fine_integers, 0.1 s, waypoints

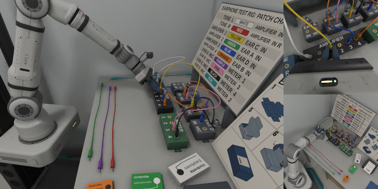R 603 202 859, 71 -6 -70, -6 -100 2, 10. Camera 640 -533 1281, -14 84 -53, 99 15 -1
60312,20238,85859,28601,-816,11999,1022

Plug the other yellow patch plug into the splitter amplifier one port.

60324,20332,85641,28715,-791,11897,2024
